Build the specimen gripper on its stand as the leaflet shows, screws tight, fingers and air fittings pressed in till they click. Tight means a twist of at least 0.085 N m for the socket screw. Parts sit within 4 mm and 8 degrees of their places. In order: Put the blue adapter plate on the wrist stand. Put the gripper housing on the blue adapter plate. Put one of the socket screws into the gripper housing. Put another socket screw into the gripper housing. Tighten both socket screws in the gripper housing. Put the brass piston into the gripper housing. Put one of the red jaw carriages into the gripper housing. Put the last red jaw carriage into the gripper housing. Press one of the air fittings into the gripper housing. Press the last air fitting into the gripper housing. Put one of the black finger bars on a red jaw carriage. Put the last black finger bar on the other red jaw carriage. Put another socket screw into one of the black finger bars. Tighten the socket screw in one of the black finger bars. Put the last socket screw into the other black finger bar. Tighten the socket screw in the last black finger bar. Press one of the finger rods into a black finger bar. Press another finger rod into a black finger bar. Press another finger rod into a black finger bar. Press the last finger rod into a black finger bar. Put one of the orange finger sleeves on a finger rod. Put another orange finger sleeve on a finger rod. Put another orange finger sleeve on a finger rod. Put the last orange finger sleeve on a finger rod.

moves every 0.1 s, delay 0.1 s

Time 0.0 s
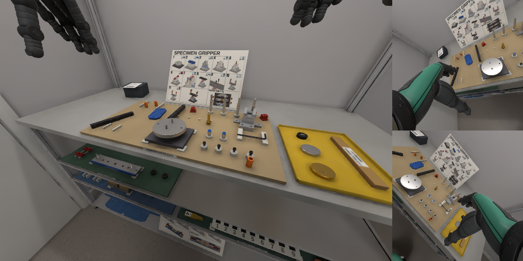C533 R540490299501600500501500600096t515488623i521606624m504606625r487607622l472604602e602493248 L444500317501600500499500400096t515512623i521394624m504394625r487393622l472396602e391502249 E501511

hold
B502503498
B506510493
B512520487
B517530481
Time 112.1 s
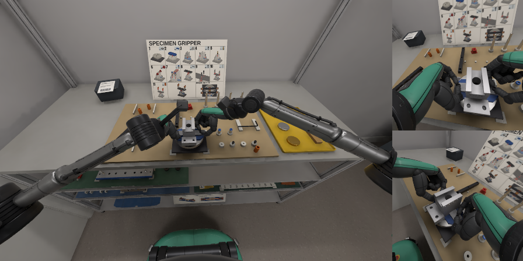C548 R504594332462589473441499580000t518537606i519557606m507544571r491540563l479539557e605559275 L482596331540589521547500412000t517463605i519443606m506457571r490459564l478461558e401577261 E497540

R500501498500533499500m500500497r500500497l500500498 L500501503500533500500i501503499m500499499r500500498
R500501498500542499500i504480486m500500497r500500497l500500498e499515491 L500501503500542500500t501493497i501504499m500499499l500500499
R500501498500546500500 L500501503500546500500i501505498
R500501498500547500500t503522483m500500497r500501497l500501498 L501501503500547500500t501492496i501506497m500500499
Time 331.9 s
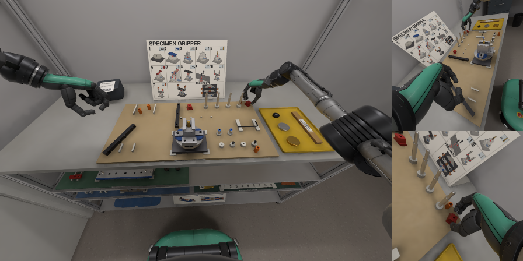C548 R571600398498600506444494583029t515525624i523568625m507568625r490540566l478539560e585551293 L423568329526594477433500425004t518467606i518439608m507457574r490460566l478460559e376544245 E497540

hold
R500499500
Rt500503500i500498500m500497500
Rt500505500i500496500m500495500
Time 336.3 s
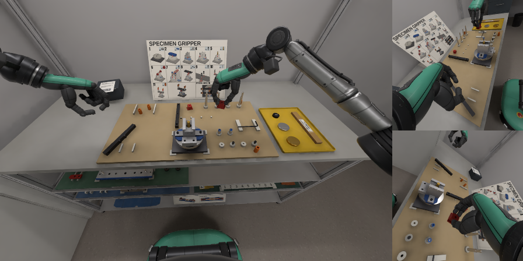C548 R522569347496600501402496521014t515533624i523562625m506561625r490543556l478542551e600550284 L423568329526594477433500425004t518467606i518439608m507457574r490460566l478460559e376544245 E497540

R460500461499482501500
R460500462499482500500
R461501462499483500500
R463504464499484501500
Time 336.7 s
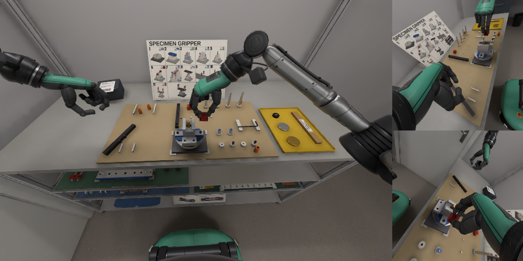C548 R505569330496600499400496495014t515533624i523562625m506561625r490543556l478542551e594552287 L423568329526594477433500425004t518467606i518439608m507457574r490460566l478460559e376544245 E497540

R469509469499486501500
R482516482499492500500e492506503
R494520494
R500513500
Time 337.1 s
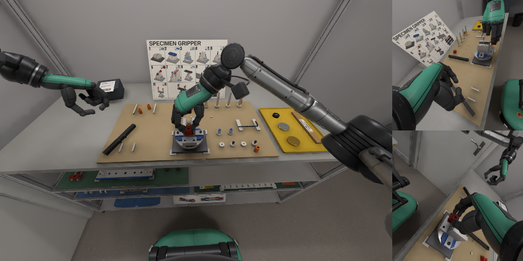C548 R494575319496600498402496479014t515533624i523562625m506561625r490543556l478542551e588555290 L423568329526594477433500425004t518467606i518439608m507457574r490460566l478460559e376544245 E497540

R501504500
hold
hold
hold
R501499501502499499500
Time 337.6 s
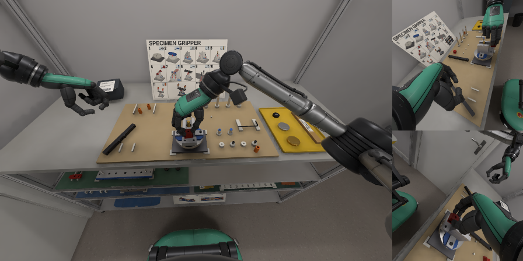C548 R494577319496600497402495479014t515533624i523562625m506561625r490543556l478542551e588556290 L423567328526594477433500425004t518467606i518439608m507457574r490460566l478460559e376544245 E497540

R502499502
R501499502502499499500
R500499502
R499499502
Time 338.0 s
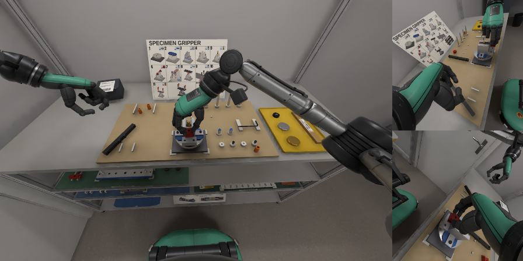C548 R495577320497600500403497478014t515533624i523562625m506561625r490543556l478542551e588555290 L423568328526594477433500425004t518467606i518439608m507457574r490460566l478460559e376544245 E497540

R500500502
R500500502
R500500501
R500500500
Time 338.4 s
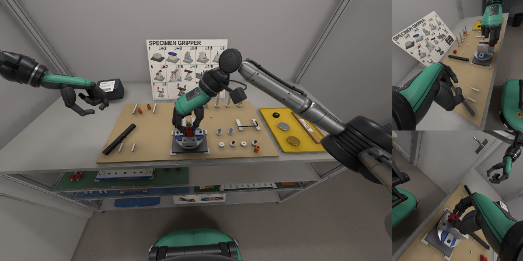C548 R494577321497600500403497478014t515533624i523562625m506561625r490543556l478542551e587555290 L423568328526594477433500425004t518467606i518439608m507457574r490460566l478460559e376544245 E497540

R501501500
R501500500
R501499501
R501499501
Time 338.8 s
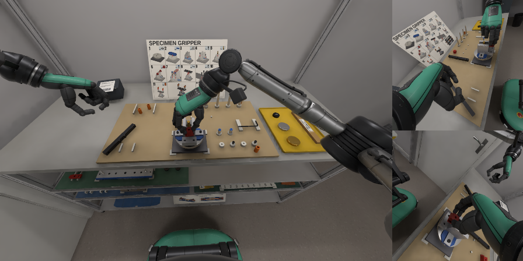C548 R495577321497600500403497478014t515533624i523562625m506561625r490543556l478542551e587555290 L423568328526594477433500425004t518467606i518439608m507457574r490460566l478460559e376544245 E497540

R501499501500501500500
R501499501500502500500
R501500501501503500500
R500500501501504500500
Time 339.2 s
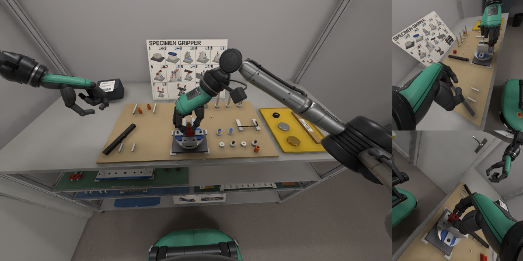C548 R495577322497600500402497479014t515533624i523562625m506561625r490543556l478542551e588555290 L423568328526594477433500425004t518467606i518439608m507457574r490460566l478460559e376544245 E497540

R500500502501505500500
R500500503501505500500
R500500504502505500500
R500500504501504500500
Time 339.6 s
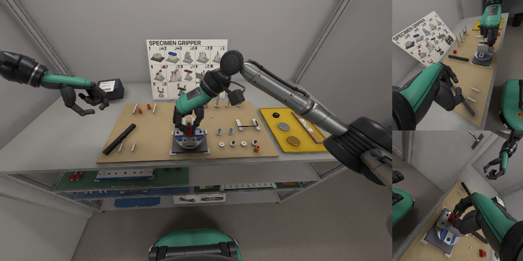C548 R495577323497600502401497486014t515533624i523562625m506561625r490543556l478542551e589555290 L423568328526594477433500425004t518467606i518439608m507457574r490460566l478460559e376544245 E497540

R500499505
R500499506500501500500
R500500506499501500500
R500500505
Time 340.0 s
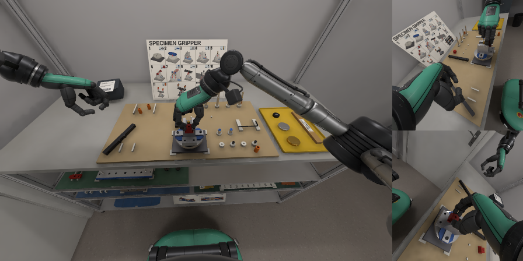C548 R494577325497600503401497489014t515533624i523562625m506561625r490543556l478542551e588555290 L423568328526594477433500425004t518467606i518439608m507457574r490460566l478460559e376544245 E497540

R500499504
hold
R500500501
hold
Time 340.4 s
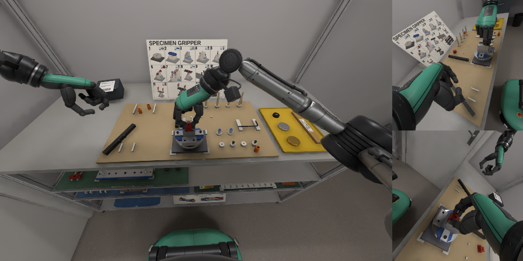C548 R494577326497600501401497490014t515533624i523562625m506561625r490543556l478542551e587555290 L423568328526594477433500425004t518467606i518439608m507457574r490460566l478460559e376544245 E497540

hold
Rt502522492i499489496m500488495
Rt501508498i500496499m500496499
Rt500499500i500501500m500501500
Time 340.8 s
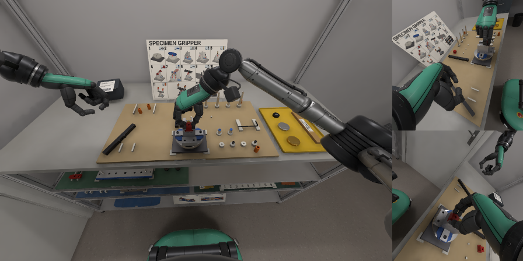C548 R494577327497600502401497490014t515532624i524562625m507561625r490543556l478542551e587555290 L423568328526594477433500425004t518467606i518439608m507457574r490460566l478460559e376544245 E497540

Rt500499500i499502500m499501500
Rt500499500i499502500m499502500
R500500500499500500500t500498500i500502500m500502500
Rt500497500i500503500m500503500
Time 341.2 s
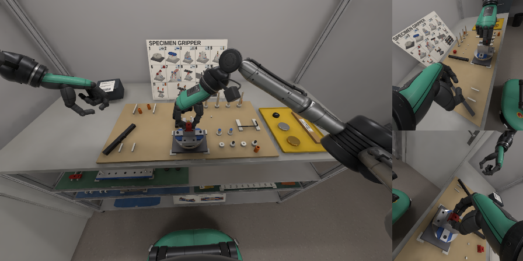C548 R494577327497600502401497490019t514530624i523565625m506564626r490543556l478542551e587555290 L423568328526594477433500425004t518467606i518439608m507457574r490460566l478460559e376544245 E497540

Rt500496500
Ri500501500
Ri500499500m500501500r500499502l500499502
Rr500497504l500499503
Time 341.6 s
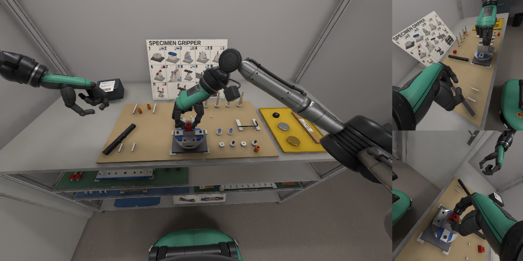C548 R494577327497600501401497490025t514527624i523567625m506566626r490543556l478542551e587555290 L423568328526594477433500425004t518467606i518439608m507457574r490460566l478460559e376544245 E497540

Ri501500500r500498506l501497504
Rt501500500r500499504l501499505
hold
Rr500500502l500500503
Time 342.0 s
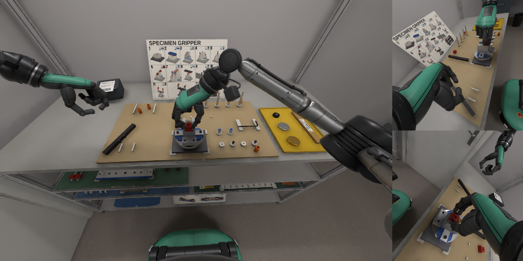C548 R494577327497600501401497490025t515526624i524567625m506567626r490540562l478539556e587555290 L423568328526594477433500425004t518467606i518439608m507457574r490460566l478460559e376544245 E497540

R500498500r500500502
R501489499r500500502l500500502
R500479499r500500502
R500466500r500500502l501500501
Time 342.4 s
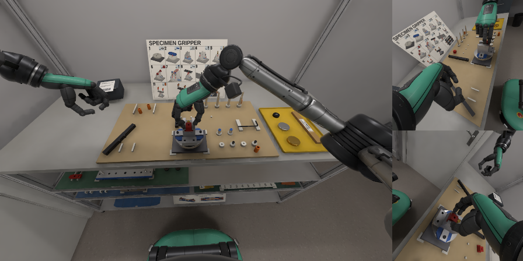C548 R494574326497600501401497490025t515526624i524567625m506567626r490540564l478539559e587554291 L423568328526594477433500425004t518467606i518439608m507457574r490460566l478460559e376544244 E497540

R500457500
R500452500e493475509
R500453499
R500462499
